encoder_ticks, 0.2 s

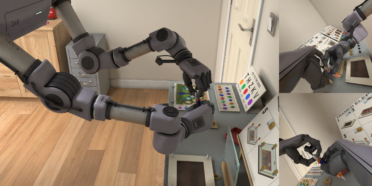R joints 39 -8 44 86 -57 -30, 638 72 193, -13 96 -26, 93 21 29, 8, tips 15 35 124, 21 59 125, 5 58 125, -12 43 56, -28 40 51. L joints 25 -9 92 30 -71 -43, 632 85 215, 29 -25 -92, -65 65 -39, 3, tips 14 -33 108, 22 -58 110, 5 -44 69, -11 -40 61, -27 -38 56. Torso joints 632. Base. Camera 705 -779 712, -27 83 -49, 96 29 -3
2491,1956,2549,3025,1400,1707,8,15,35,124,21,59,125,5,58,125,-12,43,56,-28,40,51,2332,1944,3090,2390,1245,1563,3,14,-33,108,22,-58,110,5,-44,69,-11,-40,61,-27,-38,56,632,0,0,2048

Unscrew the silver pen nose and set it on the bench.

2490,1956,2551,3024,1400,1708,0,18,69,107,21,41,117,5,37,113,-12,42,56,-27,40,51,2405,1992,3007,2536,1127,1316,4,14,-32,108,22,-59,110,5,-44,69,-11,-40,62,-27,-38,56,632,0,0,2048
